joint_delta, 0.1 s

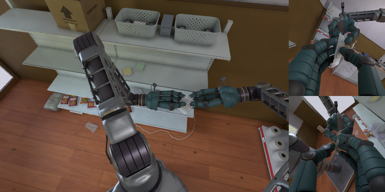R joints -15 72 11 65 27 87 1, 516 309 258, -77 51 -39, 63 52 -57, 10, tips 0 -19 232, 37 15 235, 0 20 234, -37 18 235. L joints 85 49 16 124 65 75 -62, 469 368 219, 78 -62 11, -57 -63 52, 7, tips 0 24 231, 37 -9 233, 0 -12 234, -37 -11 234. Torso joints 225. Camera 13 67 1025, 29 48 -83, 86 -51 0

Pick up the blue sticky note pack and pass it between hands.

R500500500499499501500490t500508496i500494497m500496498r500494498 L500499500501501499500493t500491497i500503499m500505498r500503499
